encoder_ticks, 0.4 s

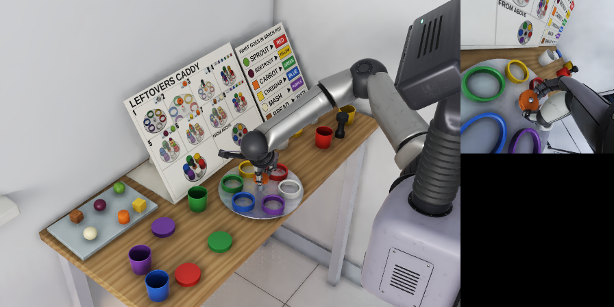R joints 114 42 45 104 -103 -87 141, 486 -246 50, 0 0 -100, 13 -99 0, 32, tips 13 18 104, 21 64 105, 5 61 104, -9 37 47. Torso joints 745. Base. Camera -5 694 950, 42 -67 -61, -85 -53 0
3347,2530,2563,3232,872,1053,3654,32,13,18,104,21,64,105,5,61,104,-9,37,47,745,0,0,2048

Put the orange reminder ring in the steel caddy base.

3333,2524,2558,3225,864,1065,3663,17,15,39,98,19,50,102,5,52,101,-9,36,47,745,0,0,2048
